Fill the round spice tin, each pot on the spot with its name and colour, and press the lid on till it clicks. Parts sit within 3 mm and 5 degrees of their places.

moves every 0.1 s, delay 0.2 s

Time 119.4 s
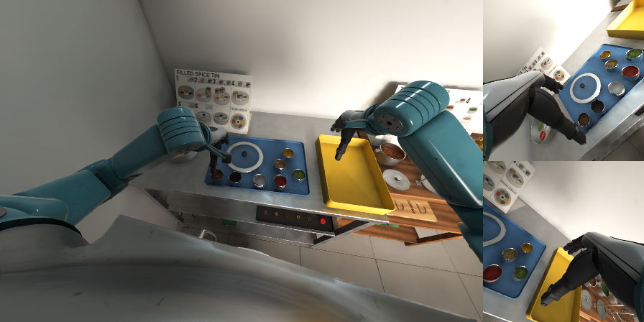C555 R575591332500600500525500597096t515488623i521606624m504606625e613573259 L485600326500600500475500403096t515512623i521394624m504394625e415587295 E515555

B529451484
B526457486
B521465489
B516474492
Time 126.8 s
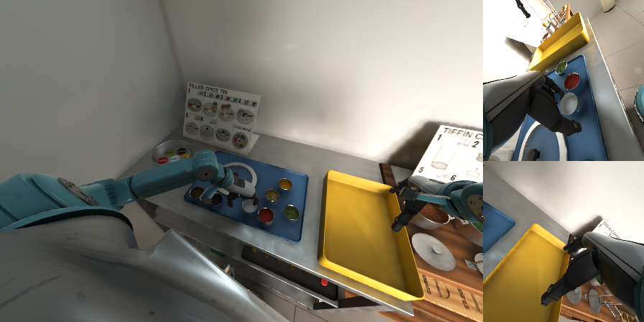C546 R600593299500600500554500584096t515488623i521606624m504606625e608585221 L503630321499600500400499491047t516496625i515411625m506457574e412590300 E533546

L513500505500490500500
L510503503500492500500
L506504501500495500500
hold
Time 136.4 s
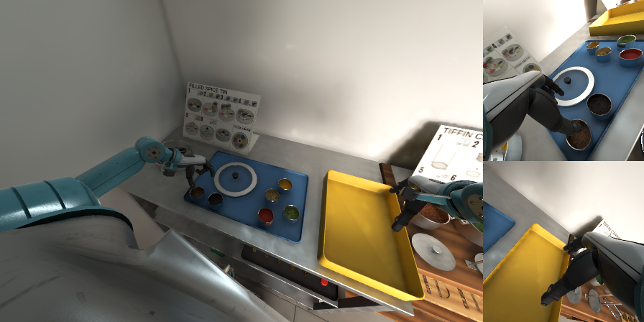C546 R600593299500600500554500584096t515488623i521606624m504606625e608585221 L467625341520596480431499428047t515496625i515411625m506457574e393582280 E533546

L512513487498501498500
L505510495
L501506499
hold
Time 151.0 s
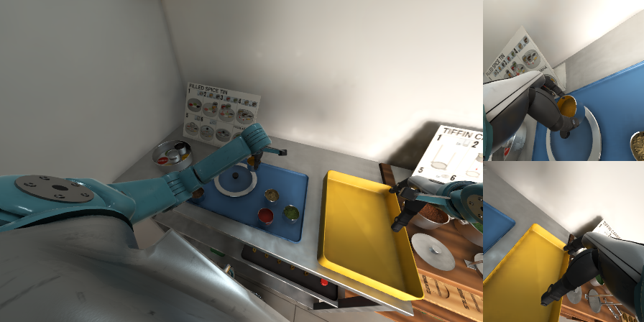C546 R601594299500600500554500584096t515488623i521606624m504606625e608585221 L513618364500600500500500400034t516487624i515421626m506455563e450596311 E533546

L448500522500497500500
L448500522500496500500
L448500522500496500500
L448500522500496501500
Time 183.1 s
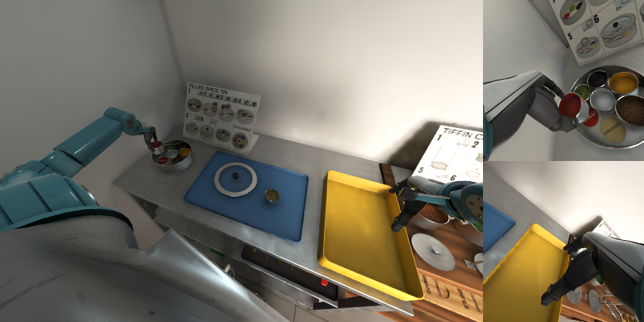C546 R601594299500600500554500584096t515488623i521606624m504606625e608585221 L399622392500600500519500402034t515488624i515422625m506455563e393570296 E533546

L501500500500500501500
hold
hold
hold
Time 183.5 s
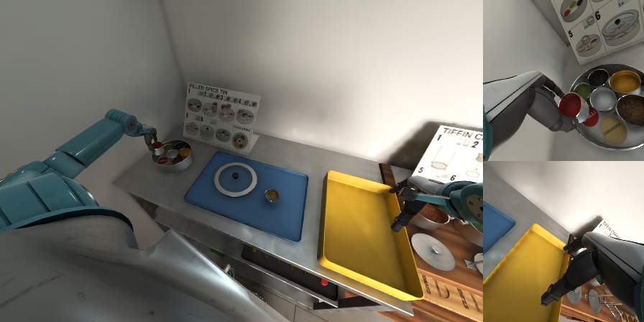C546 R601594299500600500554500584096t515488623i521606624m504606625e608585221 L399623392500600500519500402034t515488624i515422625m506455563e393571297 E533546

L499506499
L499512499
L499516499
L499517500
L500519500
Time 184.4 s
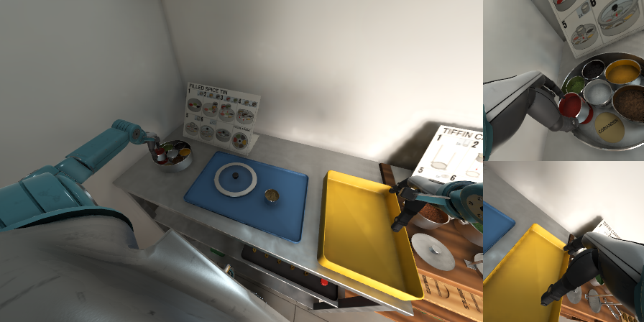C546 R601594299500600500554500584096t515488623i521606624m504606625e608585221 L399635392500600500519500402034t515488624i515422625m506455563e396576297 E533546

L500505500
hold
L500500500
hold
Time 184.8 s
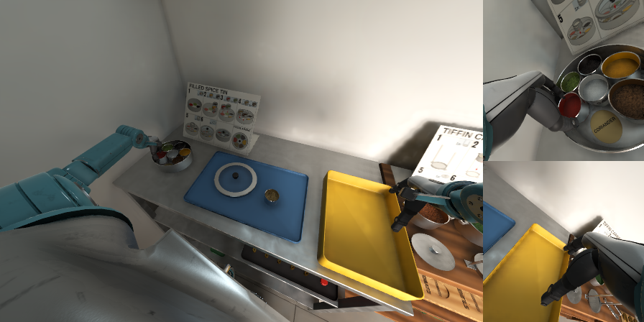C546 R601594299500600500554500584096t515488623i521606624m504606625e608585221 L399638392500600500519500402034t515488624i515422625m506455563e397577297 E533546

hold
L500501500t500493500i501507500
Lt501500500i500501500
L500501500500500499500t500501500i500499500
Lt500501500i500498500
Lt500502500i500498500
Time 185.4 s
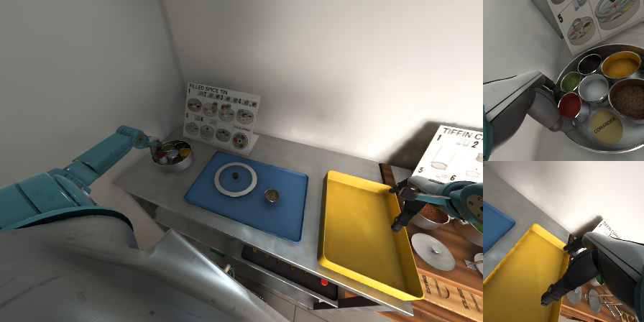C546 R601594299500600500554500584096t515488623i521606624m504606625e608585221 L399638392500600500519500402035t514489624i515422626m506455563e397577297 E533546

Lt500503500i500498500
Lt500504500i500497500
Lt500501500i500496500m500501504
L500498500m500502507
L500489500m500502507
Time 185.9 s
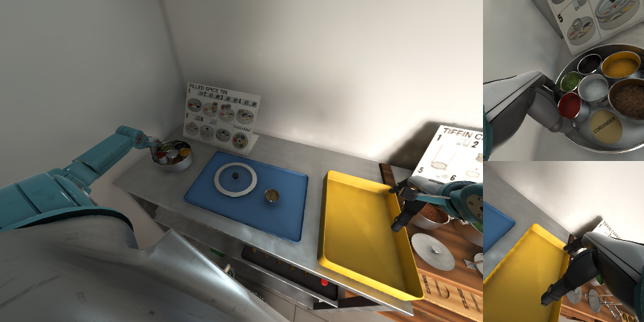C546 R601594299500600500554500584096t515488623i521606624m504606625e608585221 L399639392500600500519500402040t514492624i515418625m506455563e397577297 E533546

L501479499t501502500i501497500m500500506
L507471497500502500500t501503500i501495500m500499505
L517469493500503500500i500496500
L532477487500505500500t500502500
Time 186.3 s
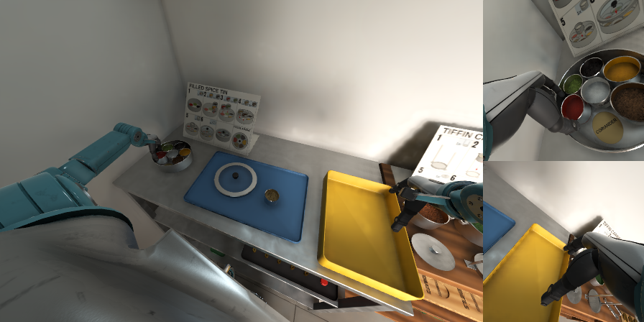C546 R601594299500600500554500584096t515488623i521606624m504606625e608585221 L399634392500600500519500402042t515493624i515415625m506457571e396576296 E533546

L544488481500506500500e495500491
L551496478499507500500
L552499478499507500500
L552501478500507500500
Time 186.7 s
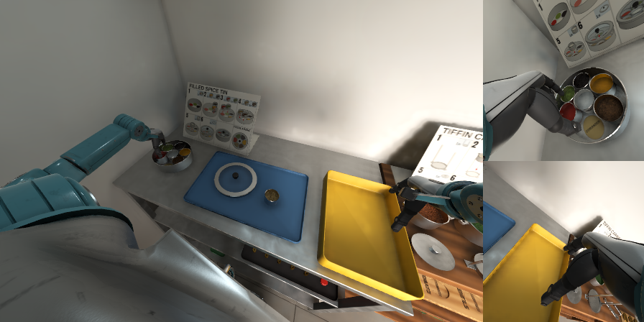C546 R601594299500600500554500584096t515488623i521606624m504606625e608585221 L414624386500600501512501401047t515495624i515411626m506456574e392574292 E533546

L552500478500507499500
L552500478500507499500
L552500478499507500500
L552500478499508500500
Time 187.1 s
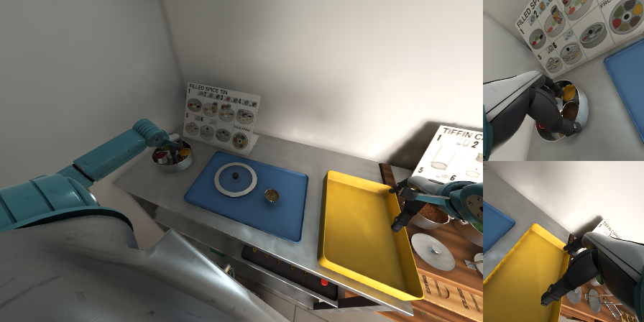C546 R601594299500600500554500584096t515488623i521606624m504606625e608585221 L436624376500600501501501400047t515495624i515411626m506456574e395578292 E533546

L552500478500508499500
L552501478500507499500e518514511
L552500478500507500500
L552500478500507500500
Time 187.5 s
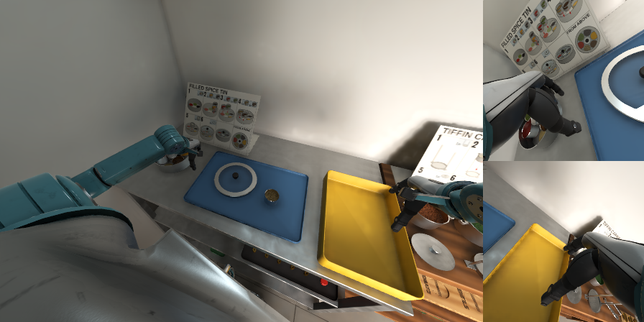C546 R601594299500600500554500584096t515488623i521606624m504606625e608585221 L459625367500600500491500400047t515495624i515411626m506456574e401584296 E533546

L552500478500507499500
L552500478499507499500
L552500478499507500500
L552500478500507500500
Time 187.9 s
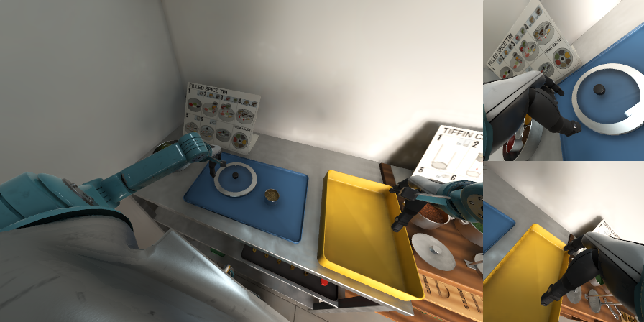C546 R600593299500600500554500584096t515488623i521606624m504606625e608585221 L478624359500600501482501402047t515495624i515411626m506456574e411590299 E533546

L552500478500507500500
L552500478500507500500
L552500478500507500500
L552502478500507499500
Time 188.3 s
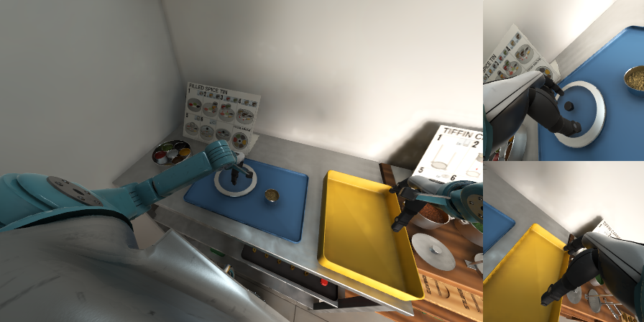C546 R601593299500600500554500584096t515488623i521606624m504606625e608585221 L503624348500600500471500404047t515495624i515411626m506456574e432599303 E533546

L550504479500507499500e539505501
L541508482500506500500
L530512487500505500500
L517513492500504499500
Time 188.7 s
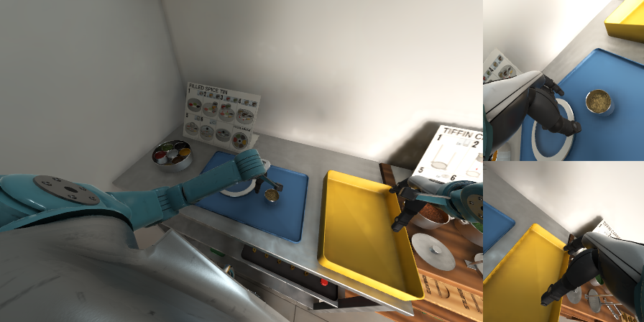C546 R600593299500600500554500584096t515488623i521606624m504606625e608585221 L525625339500600500461500408047t515495624i515411626m506456574e449602303 E533546

L507511496
L502506499
hold
hold
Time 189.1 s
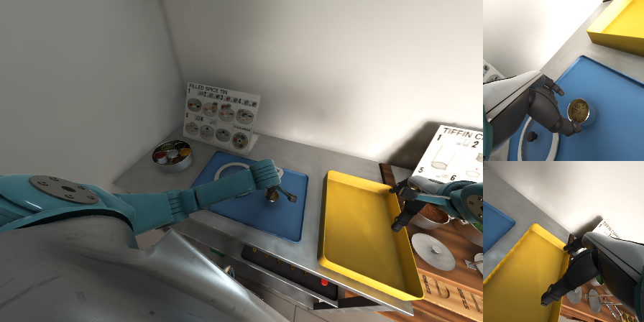C546 R601593299500600500554500584096t515488623i521606624m504606625e608585221 L531630337500600500457500410047t515495624i515411626m506456574e452603302 E533546

hold
hold
L499508500
L498516500t500497500i500502500
L498518500t500495500i500504500
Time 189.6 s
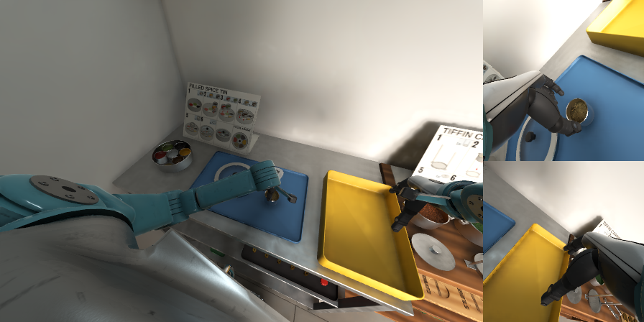C546 R601593299500600500554500584096t515488623i521606624m504606625e608585221 L532632337500600500457500410047t515495624i515411626m506456574e451603301 E533546

L499514500500501500500t500495500i500504500
L500510500t500495500i500504500
L500505500t500496500i500505500
L500502500t500496500
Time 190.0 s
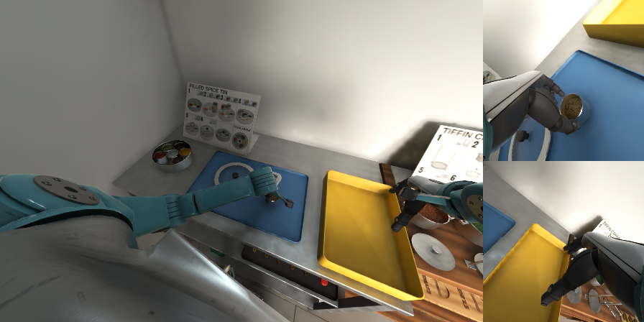C546 R601593299500600500554500584096t515488623i521606624m504606625e608585221 L531638337500600500457500410040t515490624i515415625m506456574e450604299 E533546

Lt500496500i500505500
Lt500501500i500505500
Lt500498500i500503500
Lt500492499i501507499m500500498
Lt501486499i502511499m500500497
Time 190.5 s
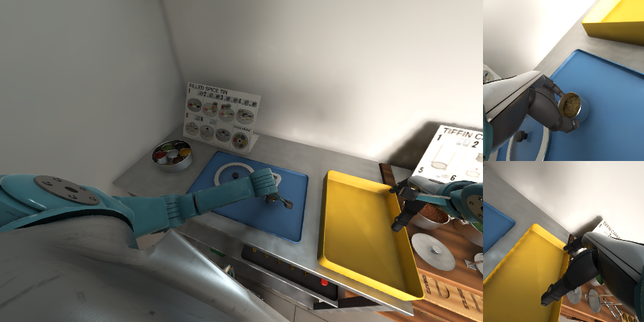C546 R601593299500600500554500584096t515488623i521606624m504606625e608585221 L531638337500600500457500410036t515489624i515420626m506456574e450604299 E533546

Lt501486499i501511499m500500497
Lt501485498i501514498m500500497
L500498500m500500497
L500490500m500500497
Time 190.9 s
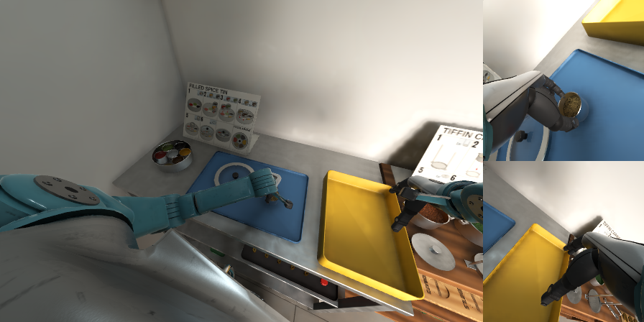C546 R601593299500600500554500584096t515488623i521606624m504606625e608585221 L531638337500600500457500410033t515487624i515420625m506456571e450604299 E533546

L500478500m500500497
L498466501
L494460502500499500500t501486499m500500497
L478464508500497501500e491491514
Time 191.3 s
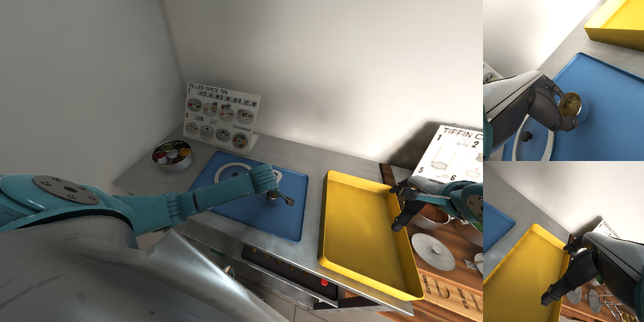C546 R601593299500600500554500584096t515488623i521606624m504606625e608585221 L531632337500600500457500410033t515486624i515421625m506456567e450604300 E533546

L462474514499496501500m500500497
L451485518499495500500
L448494519500493500500
L447499519500491500500m500499499
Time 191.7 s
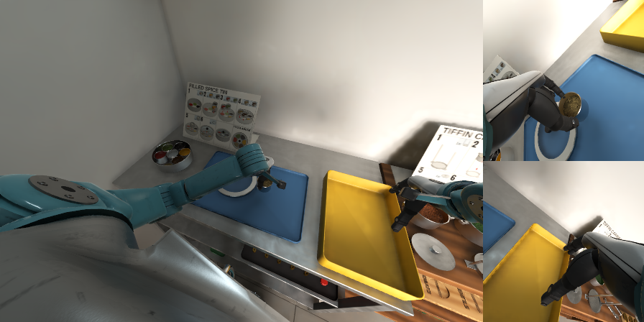C546 R600593299500600500554500584096t515488623i521606624m504606625e608585221 L520619341500600500461500408033t515487624i515421625m506456564e446601305 E533546

L447500519500489500500
L446500519500488501500
L446500519500486501500e462485493
L447500519500484501500
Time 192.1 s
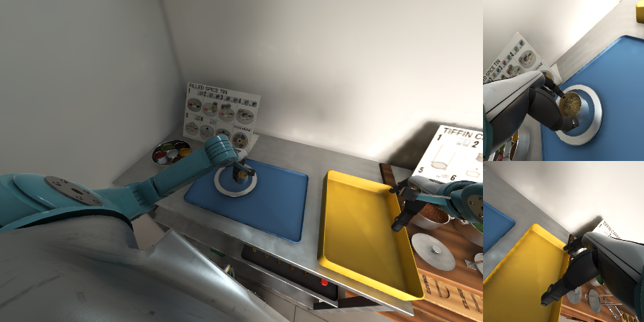C546 R601593299500600500554500584096t515488623i521606624m504606625e608585221 L494618350500600500476500403034t515487624i515421625m506455563e423596302 E533546

L447500519500483500500
L448500519500482500500
L450500518500480501500
L453500517500480501500
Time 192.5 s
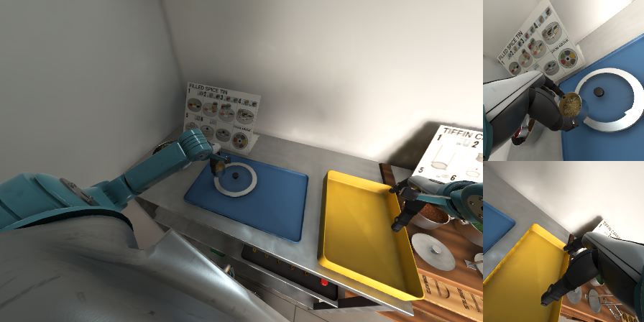C546 R601593299500600500554500584096t515488623i521606624m504606625e608585221 L471618358501600500500500400034t515487624i515421625m506455563e410590297 E533546

L456500516500480501500
L458500515500480501500
L460500514500480501500
L462500513500481501500e496497499
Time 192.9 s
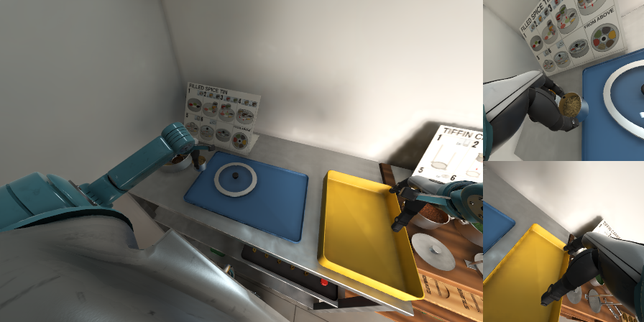C546 R601593299500600500554500584096t515488623i521606624m504606625e608585221 L454618364500600500526499403034t515487624i515421625m506455563e406589295 E533546

L464499513501481500500e497497501
L465499512501480500500e500498502
L467500512500480501500
L468500511500481501500
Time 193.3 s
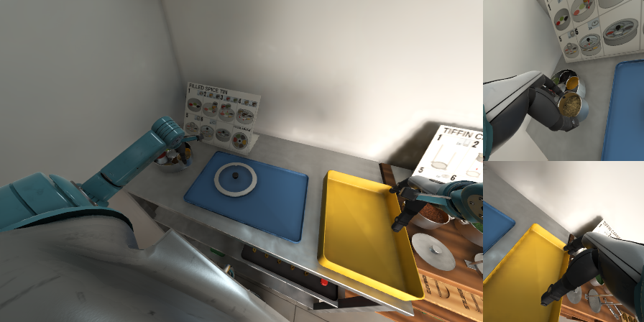C546 R601593299500600500554500584096t515488623i521606624m504606625e608585221 L438618369501600500553500415034t515487624i515421625m506455563e404588294 E533546

L469500511500481501500
L470501511500480500500
L471501511500480500500
L472503510500481501500
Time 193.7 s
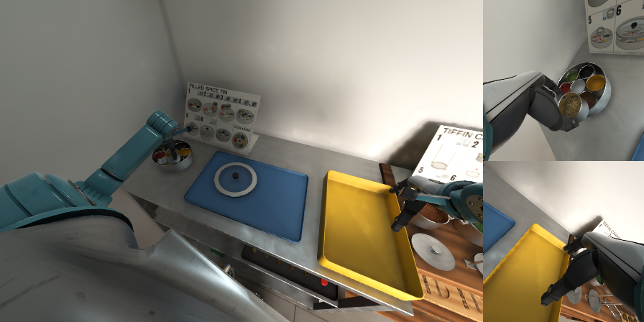C546 R601594299500600500554500584096t515488623i521606624m504606625e608585221 L422618375500600500577499437034t515487624i515421625m506455563e406588297 E533546

L473506509500481501500
L479509507501484501500
L486509505501487501500
L493508503500491500500
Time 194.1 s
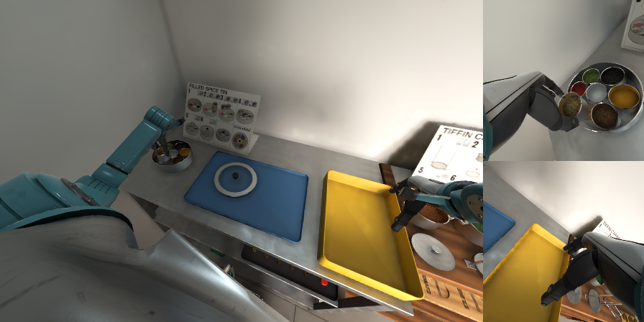C546 R601594299500600500554500584096t515488623i521606624m504606625e608585221 L411621378500600500592500460034t515487624i515421625m506455563e409588301 E533546

L497506501500495500500
hold
L500501500
hold
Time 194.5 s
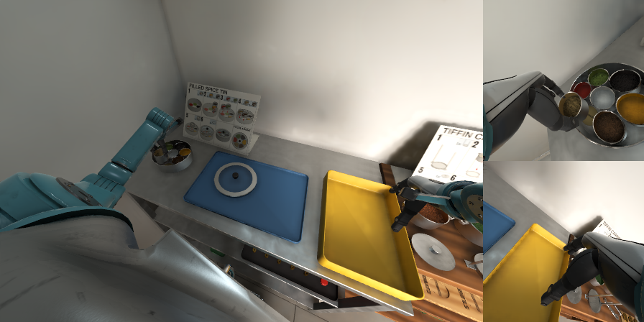C546 R601594299500600500554500584096t515488623i521606624m504606625e608585221 L409623379500600500595500468034t515487624i515421625m506455563e411588302 E533546

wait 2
L500505500
L500511499
L500515499e500502497
L500517500e500502497
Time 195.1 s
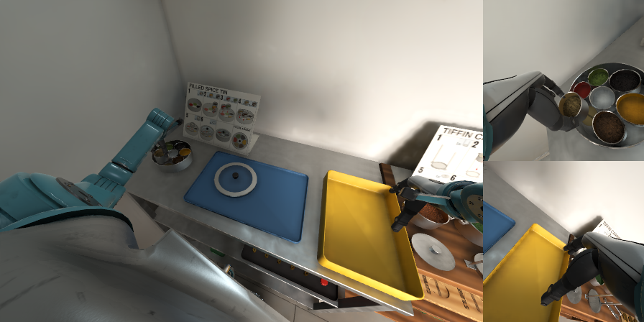C546 R601594299500600500554500584096t515488623i521606624m504606625e608585221 L409624379500600500595500468034t515487624i515421625m506455563e411588302 E533546

L500519500
L500520500
L500518500
L500515500
